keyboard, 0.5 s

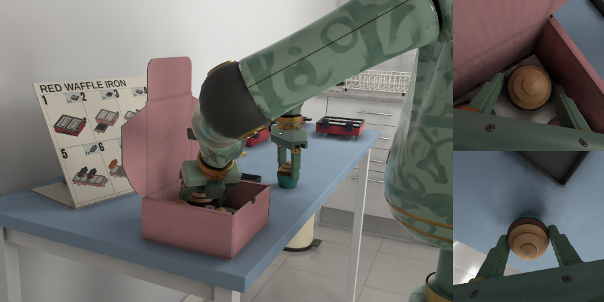R 175 351 1228, 6 100 1, -39 1 92, 56. L -42 351 968, -20 81 55, 94 0 35, 69. Base. Camera 391, 1 24 97, 100 -3 0

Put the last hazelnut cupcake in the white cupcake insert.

R> a34 r50 s60 e1 x1 L> d5 r93 s15 e1 j1
